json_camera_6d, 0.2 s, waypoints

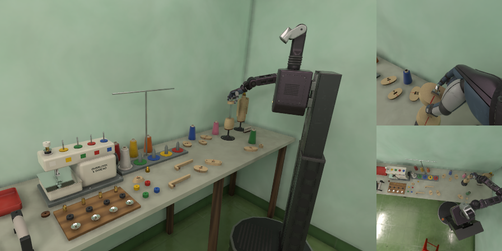R 315 -178 1724, -38 92 -8, -74 -25 63, 30, tips 12 6 104, 12 60 105, 5 37 53, -9 36 47, -18 35 43. Base. Camera 625, 5 -95 -30
{"arm": {"position": [0.315, -0.178, 1.724], "rotation": [-0.558, -0.291, -0.777, -0.740, -0.249, 0.625], "gripper": 0.030, "thumb": [0.012, 0.006, 0.104], "index": [0.012, 0.060, 0.105], "middle": [0.005, 0.037, 0.053], "ring": [-0.009, 0.036, 0.047], "little": [-0.018, 0.035, 0.043]}, "base": [0.000, 0.000, 0.000]}

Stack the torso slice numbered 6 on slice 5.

{"arm": {"position": [0.313, -0.133, 1.739], "rotation": [-0.559, -0.291, -0.776, -0.739, -0.249, 0.626], "gripper": 0.015, "thumb": [0.013, 0.023, 0.103], "index": [0.015, 0.045, 0.101], "middle": [0.005, 0.037, 0.053], "ring": [-0.009, 0.036, 0.047], "little": [-0.018, 0.036, 0.043]}, "base": [0.000, 0.000, 0.000]}
